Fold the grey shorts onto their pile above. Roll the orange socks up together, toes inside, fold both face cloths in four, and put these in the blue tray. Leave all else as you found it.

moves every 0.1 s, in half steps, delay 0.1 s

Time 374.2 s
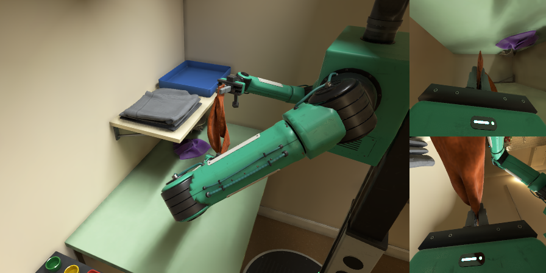C534 R518606494448483416585500447006e636638552 L525689492524548585408482536006e494617367

hold
hold
hold
hold
L503498499500500500504
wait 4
R516498493
R531500483500498500500
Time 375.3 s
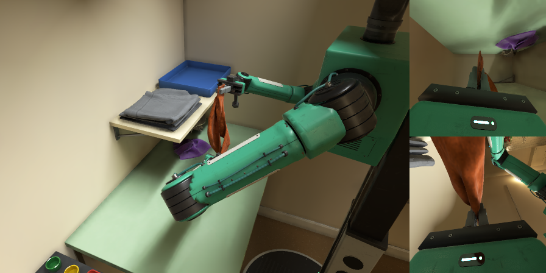C534 R518606494448483416585500447006e636638552 L525689492524548585408482536004e494616367

R549502475503498499500e534494508
R559506469504496498500e544490512
R566510466504496498500e548492509
R565514464504496498500
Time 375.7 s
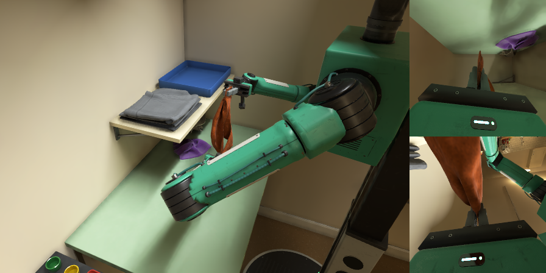C534 R526607490449485415586500448006e644637554 L525689492524548585408482536004e494616367

R564514465505496499500
R562516464505496499500
R560522463506496497500
R559526465507496495500e543484509
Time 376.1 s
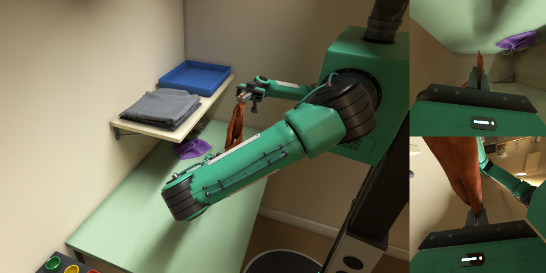C534 R540610483451489414587500450006e655636554 L525689492524548585408482536004e494616367

R557532468509496496500
R556536467509496496500
R551540467509496496500
R548544468507496495500
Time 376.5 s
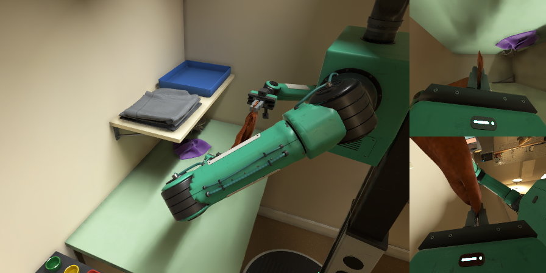C534 R552617476452495412588500452006e665633555 L525689492524548585408482536004e494616367

R544548468507496495500
R542552471509496496500e525488501
R539554472510496494500e522488501
R537556473510498494500e521494496
